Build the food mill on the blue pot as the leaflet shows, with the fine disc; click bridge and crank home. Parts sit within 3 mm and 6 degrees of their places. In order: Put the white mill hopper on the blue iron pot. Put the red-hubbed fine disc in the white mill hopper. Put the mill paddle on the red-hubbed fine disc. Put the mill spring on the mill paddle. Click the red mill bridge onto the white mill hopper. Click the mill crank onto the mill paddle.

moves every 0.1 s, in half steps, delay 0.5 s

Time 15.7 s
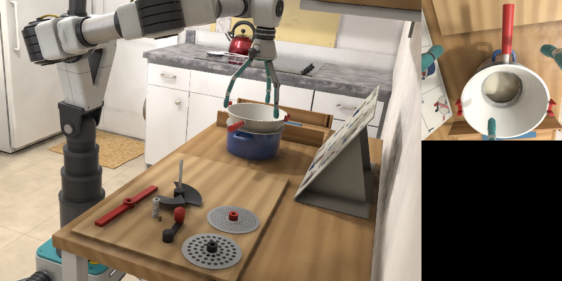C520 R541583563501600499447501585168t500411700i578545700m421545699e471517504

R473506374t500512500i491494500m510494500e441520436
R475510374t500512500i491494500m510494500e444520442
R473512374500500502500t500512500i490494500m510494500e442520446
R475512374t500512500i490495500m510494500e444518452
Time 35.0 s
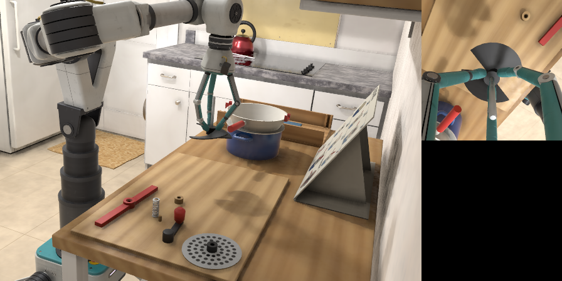C520 R509584519499600500404499530021t500484698i514508699m484509699e434524465

R563490622502454500500
R563494624502454500500
R563498624502454500500
R565498624500454500500e567504615
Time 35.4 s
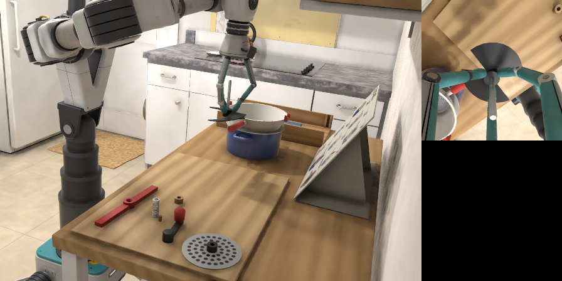C520 R520578539498600500400498502021t500484698i514508699m484509699e451519478

R563500622502454500500
R563502620502456498500
R556510610502458498500
R542522581502470498500
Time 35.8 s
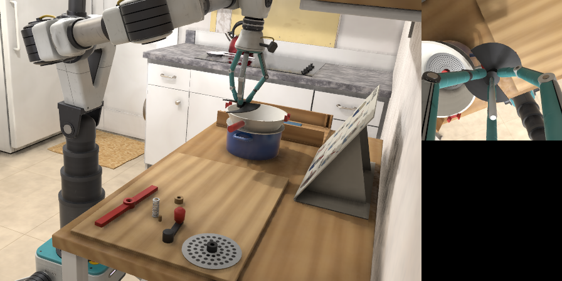C520 R531577560497600500403497475021t500484698i514508699m484509699e466518495

R524530548500482498500
R507524520
hold
Rt500513496i479489492m522489492
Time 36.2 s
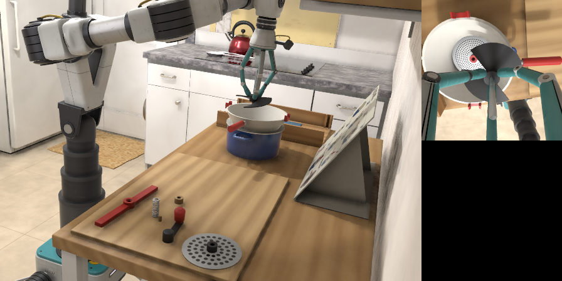C520 R542577580496600500414497450021t500484698i514508699m484509699e477519516

hold
hold
R498512504500498500500e502506502
R498530506e504514502
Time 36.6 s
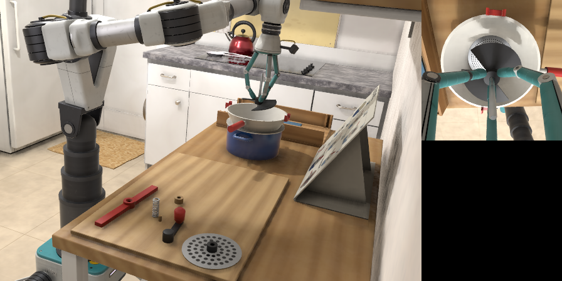C520 R547582589496600500420497440021t500484698i514508699m484509699e482523527

R498554504500498502500e504526496
R498568504e503536492
R496570502e505540492
R498562502e506534496
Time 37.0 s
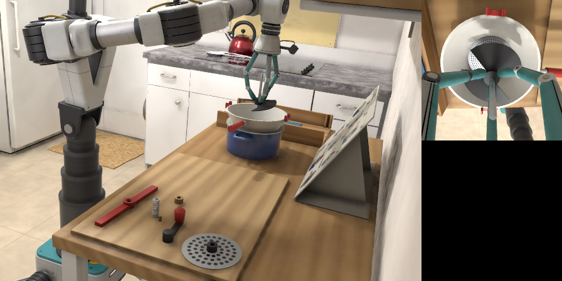C520 R547582588497600500420497440021t500484698i514508699m485509699e482523527

R498548502
R498532504
R498522504
R498520502
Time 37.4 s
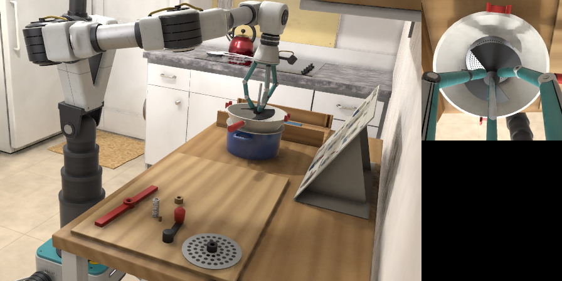C520 R547592589496600500420497439021t500484698i514508699m485509699e482527526

R498520502
R498520502
R498514502
hold
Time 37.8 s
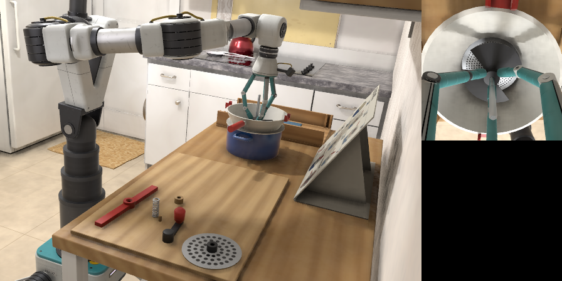C520 R547600589496600500421497439021t500484698i514508699m485509699e483531525

hold
hold
hold
Rt500507498i489495496m511494496
